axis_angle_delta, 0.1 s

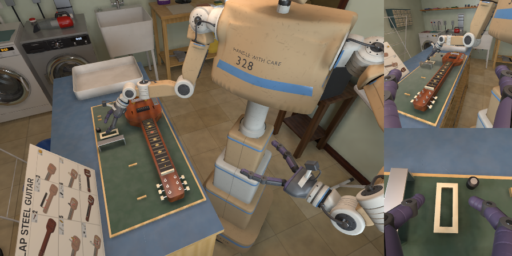R 370 -643 78, 54 -38 -75, -57 -82 0, 61, tips 0 -41 146, 0 37 147. L 381 128 372, -25 -97 -7, -97 25 0, 126, tips 0 75 146, 0 -74 147. Base. Camera 811 172 888, -59 -38 -71, -54 84 -1

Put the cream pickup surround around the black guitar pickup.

right position: 0.0 0.1 -1.1; gripper: 5.1; thumb: 0.0 0.7 -0.1; index: 0.0 -0.6 -0.1
left position: 0.0 0.0 0.0; rotation: 0.18 -0.98 -0.01 0.1
base: 0.0 0.0 0.0
